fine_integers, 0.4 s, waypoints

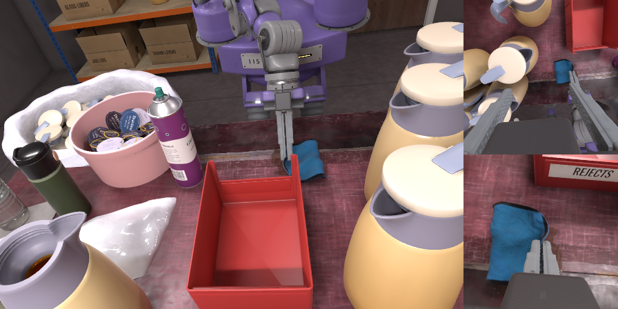R 413 1 24, 50 0 -87, -1 -100 0, 2. L 508 131 384, 0 0 -100, 0 -100 0, 80. Camera 942 8 518, -73 -17 -66, -8 98 -16
41315,60,2389,30313,-89,8120,209,50842,13139,38416,31415,-7,-1,8000

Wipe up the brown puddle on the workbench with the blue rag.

39243,-199,2405,30314,-93,8106,8,50837,13135,38419,31416,-7,0,8000
